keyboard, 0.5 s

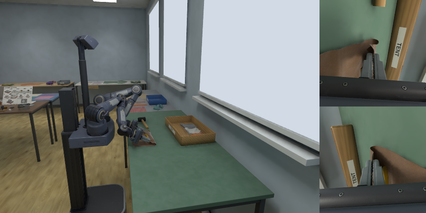R -91 647 1431, 87 46 17, -45 89 -9, 2. L -154 651 1666, 87 46 18, 45 -89 9, 2. Base. Camera 688, 0 25 97, 100 0 0

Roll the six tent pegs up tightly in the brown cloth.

R> a3 f5 s3 L> a3 f6 w3 z2
